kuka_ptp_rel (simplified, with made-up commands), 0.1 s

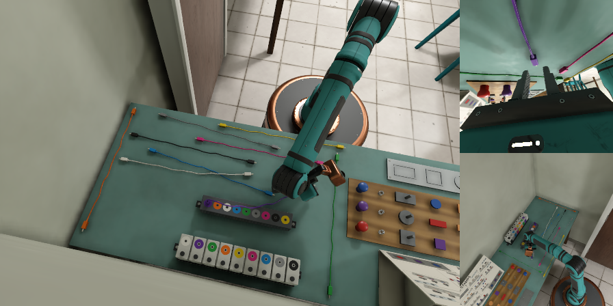R joints -7 9 106 22 94 -145, 601 151 46, -50 31 -80, -52 -85 0, 28. Camera 1043 87 1002, -35 -23 -91, -59 81 2

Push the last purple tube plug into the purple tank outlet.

PTP_REL {A1 0.37, A2 0.83, A3 0.13, A4 0.95, A5 0.78, A6 -0.25}
